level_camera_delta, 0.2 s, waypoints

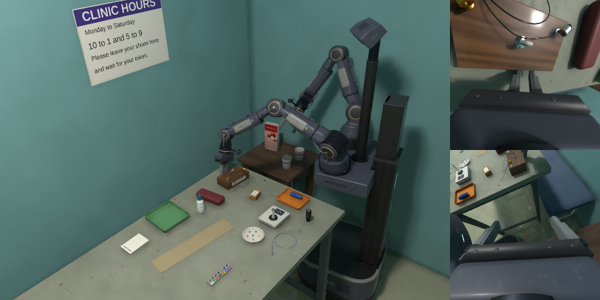R 305 1041 1995, -57 65 -50, -54 16 83, 110. L -88 1163 1736, -16 93 -32, -64 -34 -69, 16. Base. Camera 1994, -3 50 86, 100 7 0

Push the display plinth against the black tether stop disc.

R500500500 L494482506 B500500500
